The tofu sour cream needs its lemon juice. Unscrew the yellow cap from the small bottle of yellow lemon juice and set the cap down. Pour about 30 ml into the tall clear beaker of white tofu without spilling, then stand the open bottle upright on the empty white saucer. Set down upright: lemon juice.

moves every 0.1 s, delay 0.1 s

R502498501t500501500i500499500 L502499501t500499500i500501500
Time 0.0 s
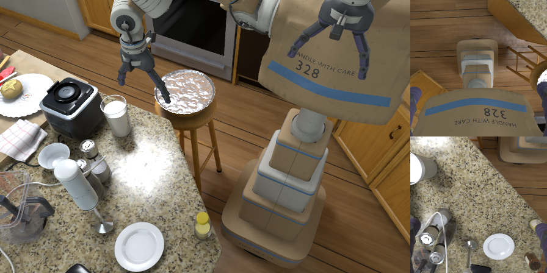C554 R456660407500600500590500456126t500426646i500574647e483586457 L561613383500600500410500544126t500575646i500426647e624576394

R502499501t500512500i500488500 Lt500488500i500512500
R503499500
Rt500511499i500489499 Lt500489500i500511500
R503499500t500507499i500490499 Lt500493499i500510499
Rt500506500i500489500 Lt500494500i500511500
Rt500506500i500488500 Lt500495500i500511500
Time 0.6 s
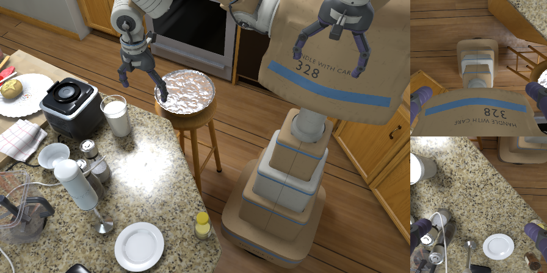C554 R456660407500600500590500456103t500440646i500559647e483586456 L561613383500600500410500544104t500561646i500440647e624576393

Rt500506500i500488500 Lt500494500i500511500
Rt500507500i500488500 Lt500493500i500505500
Rt500507500i500488500 L503499501t500492500i500505500
R503497502t500508500i500488500 L505499501i500501500
R504497502t500508500i500495500 Li500513499
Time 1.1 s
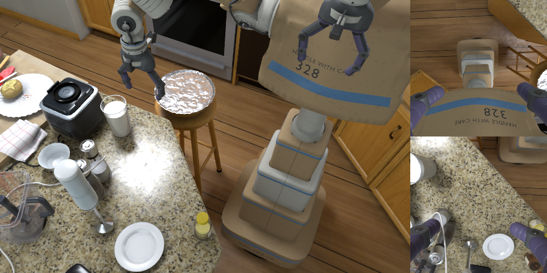C554 R456661407500600500590500456076t500450646i500542647e483586456 L561613383500600500410500544081t500551646i500453647e624576394

Rt500508500i500495500 Lt500502500i500501500
Rt500508500i500497500 Lt500498500
Rt500503500 L502499501t500497500
Rt500511499i500481496
Rt500505500i500499500
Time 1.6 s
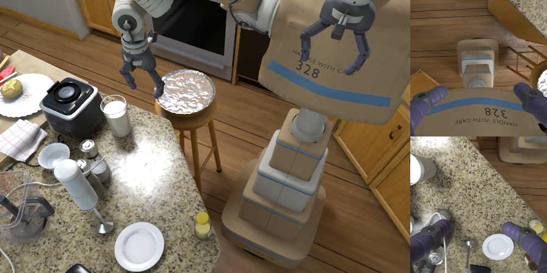C554 R456660407500600500590500456056t500461646i500534647e483586457 L561613383500600500410500544075t500547646i500456647e624576394

hold
R502498501
R500497502498501500500
R498496505496502499500
R496495507494503498500
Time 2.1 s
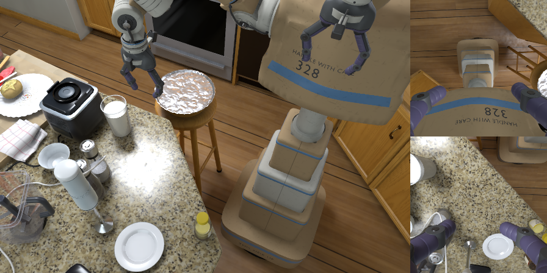C554 R456660407500600499590499456050t500466646i500532647e482586458 L562613383500600500410500544074t500546646i500455647e624576394

R494494509492505497500e494503520
R494494510490506496500e493505527
R495494510488506495500e490509532
R495495509485506493500e488514536
R497497507483505492500e488520539
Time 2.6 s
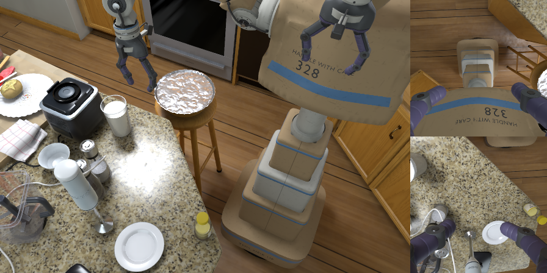C554 R452658411506598482585485449050t500466646i500532647e478589472 L561613383500600500410500544074t500546646i500455647e624576394

R501499504481505490500e487527540
R506499499479504488500e486534539
R511498492478502487500e486541535
R518497484476500486500e485549528
R525497477476498483500e485554520
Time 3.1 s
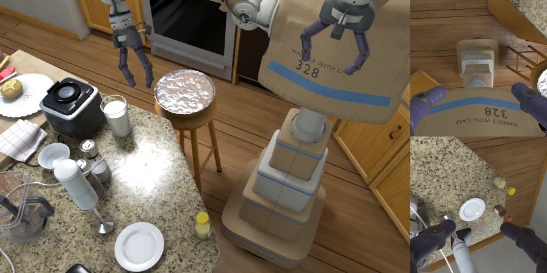C554 R453657411522582448574451455050t500466646i500533647e471605494 L561613383500600500410500544074t500546646i500455647e624576393

R527510477482500480500e486556509
R524529480492503478500
R524540480499502480500e487552487
R531542475502500483500e489548479
R543539469504496485500e490543469
